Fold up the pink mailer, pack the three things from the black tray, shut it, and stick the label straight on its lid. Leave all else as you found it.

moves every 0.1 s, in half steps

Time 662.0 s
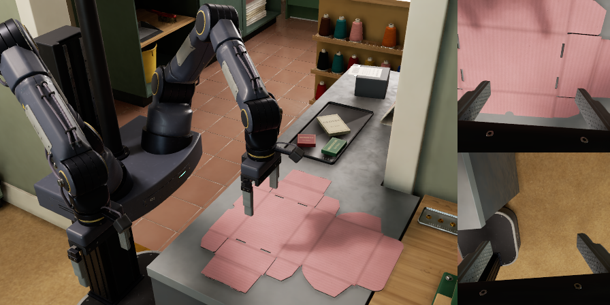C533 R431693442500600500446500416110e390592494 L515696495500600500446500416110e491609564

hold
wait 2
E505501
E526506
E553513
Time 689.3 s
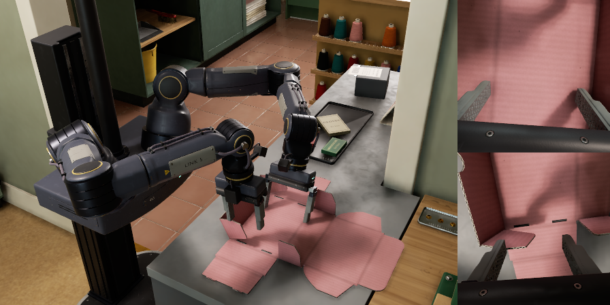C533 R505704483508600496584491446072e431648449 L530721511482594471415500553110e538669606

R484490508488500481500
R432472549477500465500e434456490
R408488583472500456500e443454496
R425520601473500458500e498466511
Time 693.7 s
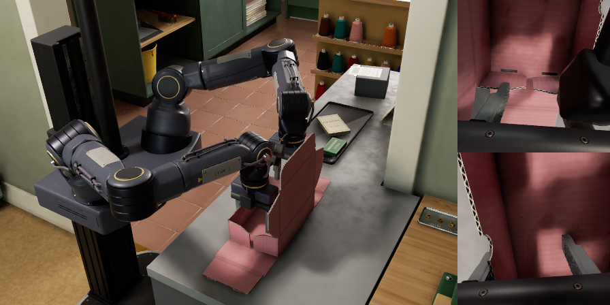C533 R511722502499600500584501446071e448658456 L535707527499600501415499552062e535650604

L498512501497500495500
hold
hold
R496494500502498503500 L497516502
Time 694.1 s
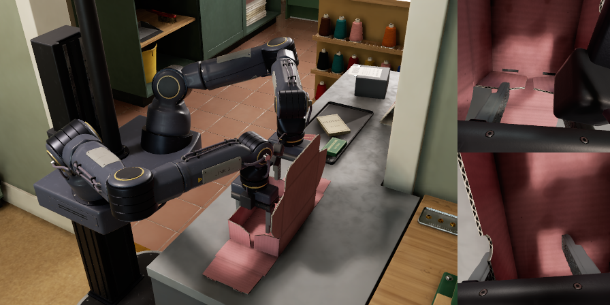C533 R510722502499600501584501446071e448658456 L535707527500600500415500552062e535650605

R496462500500496500500e492482498 L498518501
R494416502501496497500e488462500
R492390503501502497500e486448504 L498520504
R488404493501516494500
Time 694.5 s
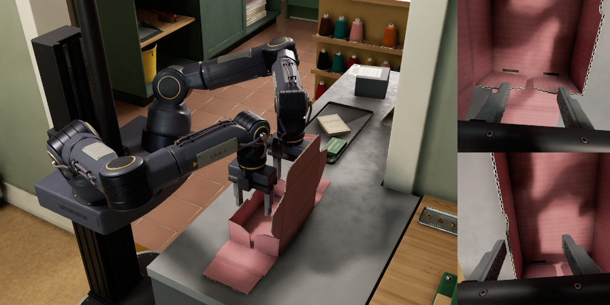C533 R510706502501600500584499446072e446651456 L535707527501600500415501552061e535649606

R485442481504536488460
R485472469508564478500e438478471
R489488464509584470500e429484467
R492496462509594466500e428480473
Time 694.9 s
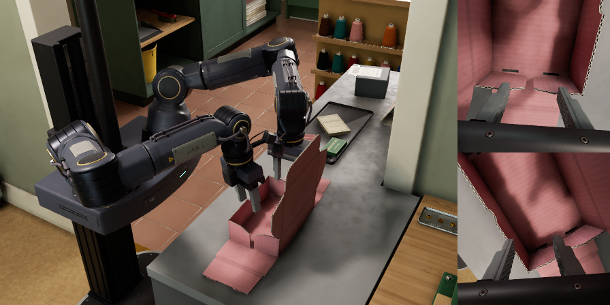C533 R507700495518598500549491413042e434645451 L535707527500600500415500552061e535650606

R494498461508596464500e433476481
R492502462508598464500e445478488
R488508463509598466500e456476495
R484516468511598465500e471480500
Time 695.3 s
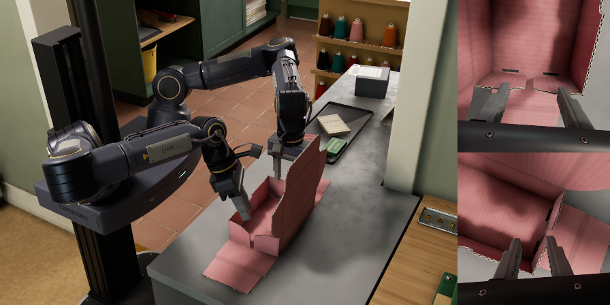C533 R506701487538592486481492402032e423640449 L535707527500600500415500552061e535650606

R486524471509594466488e491490501
R504542476505562478500e515516497
R524558478e529538493
R534570478
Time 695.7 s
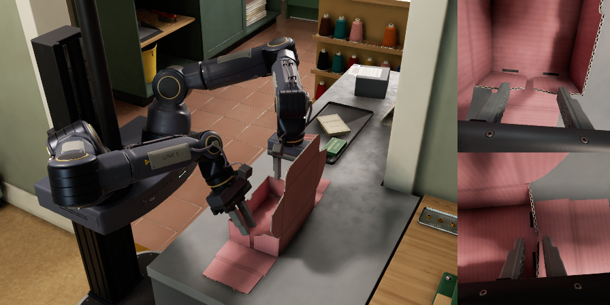C533 R508711482542587474448500415020e424642448 L535707527500600500415500552061e535650605

R531566482502500499478
R520544490
R507516496
L497518502
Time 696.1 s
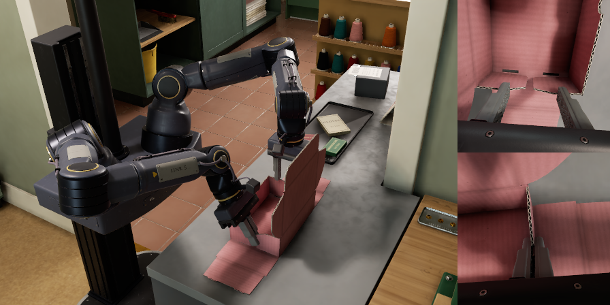C533 R511717480543587474448501415002e427647447 L535707527500600500415500552061e535650605

hold
hold
L492494505
L490472514498494501460e496488517
R499508498503502498500 L498464542489464509460e496488560
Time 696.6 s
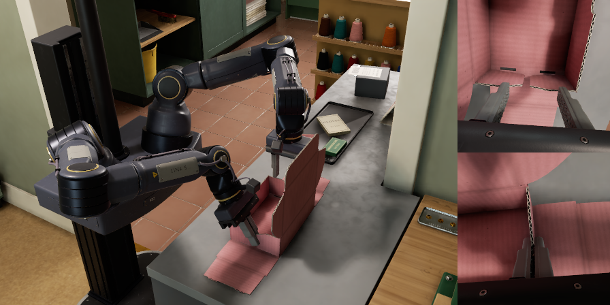C533 R511717480543587475448501415002e427647447 L534704529499600499413500549062e535648606

R499508498505502497500 L514470570481432519460e493496607
R499508498507502496500 L532488584478414526500e487506627
R499508498508500495500 L546502580478410526460e478514626
R499508498510500494500 L558512572477408527460e473524617
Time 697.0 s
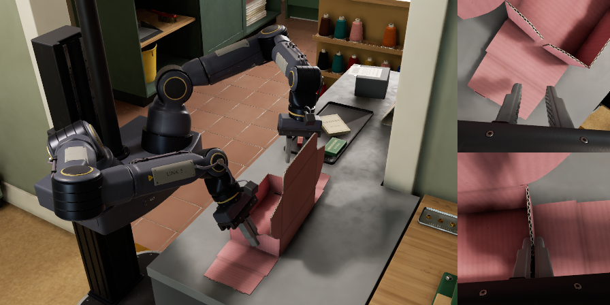C533 R511717480545587479448506415002e424648446 L541702545489597480401487493023e532649630

R499508498508500495500 L562520563477412527470e471530602
L567530557478410528500e470536590
L565538549479412526500e470538576
L562552537478408526500e471542566
